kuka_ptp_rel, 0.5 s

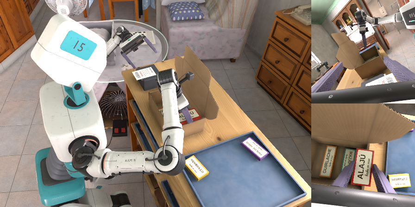R joints 112 36 -78 102 -88 101 66, 494 -146 988, 38 0 -93, 0 -100 0, 57. L joints 36 51 5 88 -47 90 -76, 456 267 1027, 14 -99 -7, -91 -10 -40, 128. Torso joints 193. Base. Camera 66 -832 1856, 27 65 -71, 92 -38 0

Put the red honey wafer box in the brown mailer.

R: PTP_REL {A1 -5.04, A2 -8.44, A3 -5.88, A4 -0.72, A5 -6.19, A6 -7.09, A7 7.16}
R: GRIP(47.1)
L: PTP_REL {A1 0.03, A2 0.03, A3 0.03, A4 0.02, A5 0.04, A6 0.00, A7 0.05}
